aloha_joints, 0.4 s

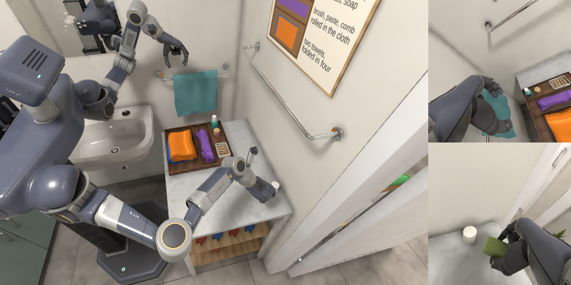R joints 28 82 -90 66 44 -70 99, 695 -194 81, 22 21 -95, 69 -73 1, 20, tips 15 23 124, 15 71 125, 6 45 63, -10 42 56, -22 41 51. L joints 67 102 -34 88 83 -113 33, 437 352 411, 1 -9 -100, -98 -18 0, 56, tips 15 -11 125, 24 -82 125, 7 -82 125, -10 -41 66, -21 -39 59. Torso joints 511. Base. Camera 404 -550 850, 15 66 -74, 97 -23 -1
[1.165, 1.773, -0.589, 1.543, 1.445, -1.969, 0.569, 0.58, 0.015, -0.011, 0.125, 0.024, -0.082, 0.125, 0.007, -0.082, 0.125, -0.010, -0.041, 0.066, -0.021, -0.039, 0.059, 0.481, 1.430, -1.566, 1.145, 0.773, -1.224, 1.724, 0.21, 0.015, 0.023, 0.124, 0.015, 0.071, 0.125, 0.006, 0.045, 0.063, -0.010, 0.042, 0.056, -0.022, 0.041, 0.051, 0.511, 0.000, 0.000, 0.000]

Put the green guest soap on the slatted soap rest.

[1.165, 1.773, -0.589, 1.543, 1.445, -1.968, 0.569, 0.58, 0.015, -0.011, 0.125, 0.024, -0.083, 0.125, 0.006, -0.082, 0.125, -0.010, -0.041, 0.066, -0.021, -0.039, 0.059, 0.463, 1.451, -1.552, 1.301, 0.811, -1.221, 1.648, 0.06, 0.016, 0.031, 0.123, 0.016, 0.061, 0.123, 0.006, 0.046, 0.062, -0.010, 0.042, 0.056, -0.021, 0.042, 0.050, 0.511, 0.000, 0.000, 0.000]
